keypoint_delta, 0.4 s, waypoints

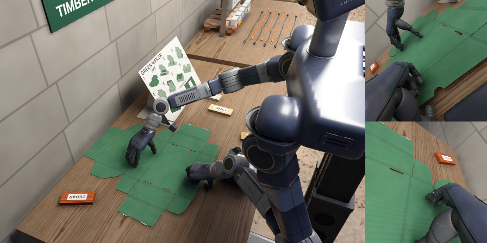R -168 902 871, -3 100 -1, -71 -3 -70, 94, tips 15 -10 123, 21 98 126, 5 101 125, -12 102 122, -28 101 104. L 54 918 754, -12 99 7, 85 14 -50, 27, tips 15 -18 106, 16 -76 108, 6 -44 74, -10 -40 66, -21 -39 60. Base. Camera 1767, -1 63 78, 100 1 0

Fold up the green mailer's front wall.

R498501501490500490510500510t501508502i501507498m498503501r500500500l500500500 L498501501504501498496500502t500501500m500500500r500500500l500500500 B500500500
